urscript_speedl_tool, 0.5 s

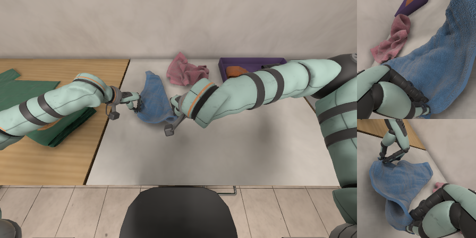R -2 348 228, -1 100 2, -41 -2 91, 0, tips 11 35 104, 18 39 105, 4 40 105. L -174 413 302, 0 100 0, -63 0 -77, 0, tips 13 -32 105, 18 -42 105, 4 -43 106. Base. Head 0 45. Camera 1264, 0 85 52, 100 0 0

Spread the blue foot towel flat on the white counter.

speedl(in_tool([-0.028, 0.063, -0.022, -0.16, -0.01, 0.14]), a=5) # right
rq_move(255) # right
set_thumb([0.000, 0.000, 0.000]) # right
set_index([0.000, 0.000, 0.000]) # right
set_middle([0.000, 0.000, 0.000]) # right
speedl(in_tool([-0.017, 0.026, -0.114, 0.18, -0.02, -0.22]), a=5) # left
rq_move(255) # left
set_thumb([0.000, 0.000, 0.000]) # left
set_index([0.000, 0.000, 0.000]) # left
set_middle([0.000, 0.000, 0.000]) # left
set_base([0.000, 0.000, 0.000])
set_head([0.00, 0.00])
